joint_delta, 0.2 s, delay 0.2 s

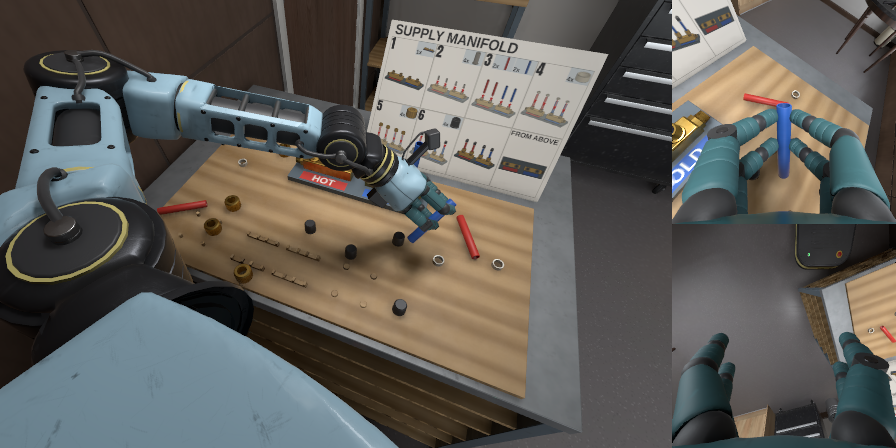R joints 149 54 -128 92 -59 102 120, 447 -320 360, 0 0 -100, 0 100 0, 112, tips 19 -66 131, 19 66 131, -19 66 131, -19 -66 131. L joints 84 78 -100 125 -98 30 -74, 480 170 131, 48 -57 -66, -58 -78 25, 10, tips 19 13 130, 19 -13 130, -19 -13 131, -19 13 131. Torso joints 729. Base. Head 44 53. Camera 107 52 561, 44 42 -80, 69 -72 0

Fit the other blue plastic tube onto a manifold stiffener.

R500499500500499500500500t500500500i500500500m500500500r500500500 L442625483510539243387490t500490496i500517492m500519491r500482492 B500500500
